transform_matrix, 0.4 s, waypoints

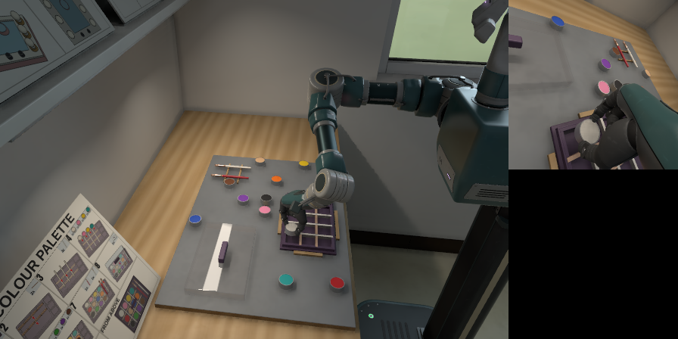R 464 59 72, 0 0 -100, 72 -70 0, 18, tips 16 24 124, 15 69 125, 7 45 62, -10 42 56, -22 41 50. Base. Camera 475 836 798, 10 -81 -57, -99 -13 1
matrix: 0.696 0.718 0.003 0.464 0.718 -0.696 0.002 0.059 0.003 0.000 -1.000 0.072; gripper: 0.018; thumb: 0.016 0.024 0.124; index: 0.015 0.069 0.125; middle: 0.007 0.045 0.062; ring: -0.010 0.042 0.056; little: -0.022 0.041 0.050
base: 0.000 0.000 0.000

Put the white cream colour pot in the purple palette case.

matrix: 0.703 0.711 -0.007 0.458 0.711 -0.703 0.002 0.062 -0.003 -0.006 -1.000 0.066; gripper: 0.003; thumb: 0.017 0.042 0.120; index: 0.018 0.051 0.120; little: -0.021 0.041 0.051
